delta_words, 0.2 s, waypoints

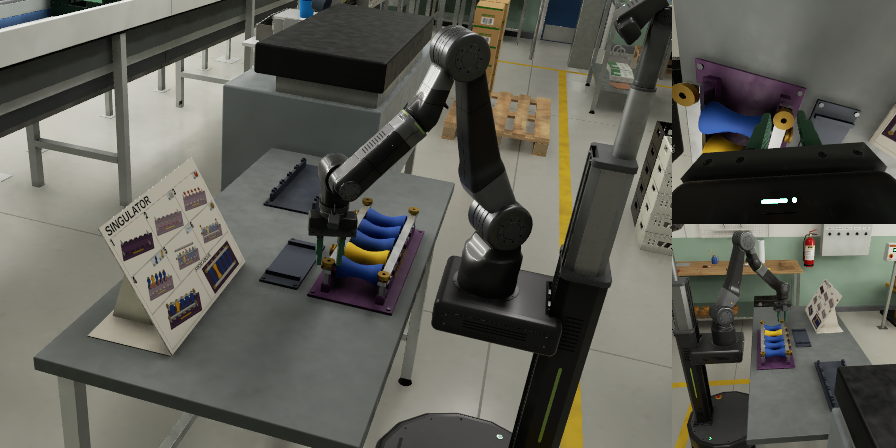R 60 823 1471, 0 100 0, -100 0 -7, 36. Base. Camera 916, 4 44 90, 100 -9 0

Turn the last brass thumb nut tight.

R left 1 down 1 away 1 ccw 26 B500500500
